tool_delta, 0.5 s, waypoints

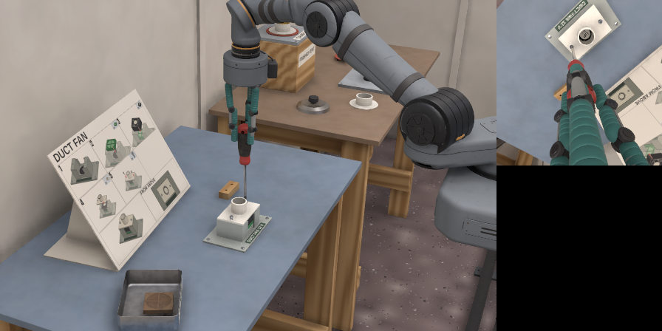R 3 732 1601, 0 100 1, -38 1 -93, 31. Base. Camera 1792, 1 45 89, 100 -2 0

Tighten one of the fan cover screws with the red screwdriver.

R505503499500499368469 B500500500
